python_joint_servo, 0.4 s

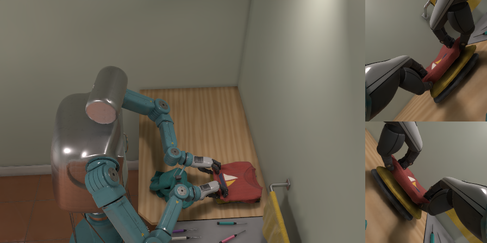R joints 43 44 -65 117 -20 -57 69, 557 -155 834, 57 0 -82, 80 22 56, 4, tips 16 40 123, 20 59 125, 4 59 125. L joints 64 14 -90 100 -18 -80 82, 555 -25 833, 57 1 -82, -81 20 -56, 4, tips 17 -40 122, 21 -59 125, 4 -59 124. Torso joints 247. Base. Camera 241 -1049 2220, 11 70 -71, 99 -14 2
right.servo_j([0.746, 0.774, -1.126, 2.042, -0.348, -0.995, 1.212])
right.gripper.move(0.004)
right.move_thumb(0.016, 0.040, 0.123)
right.move_index(0.020, 0.059, 0.125)
right.move_middle(0.004, 0.059, 0.125)
left.servo_j([1.110, 0.240, -1.574, 1.742, -0.318, -1.395, 1.432])
left.gripper.move(0.004)
left.move_thumb(0.017, -0.040, 0.122)
left.move_index(0.021, -0.059, 0.125)
left.move_middle(0.004, -0.059, 0.124)
torso.move(0.247)
base.move(0.000, 0.000, 0.000)

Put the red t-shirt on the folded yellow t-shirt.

right.servo_j([0.736, 0.776, -1.125, 2.042, -0.364, -0.990, 1.222])
right.gripper.move(0.000)
right.move_thumb(0.017, 0.057, 0.116)
right.move_index(0.020, 0.046, 0.121)
right.move_middle(0.004, 0.053, 0.122)
left.servo_j([1.106, 0.241, -1.577, 1.745, -0.322, -1.398, 1.433])
left.gripper.move(0.000)
left.move_thumb(0.018, -0.055, 0.117)
left.move_index(0.020, -0.046, 0.120)
left.move_middle(0.004, -0.054, 0.122)
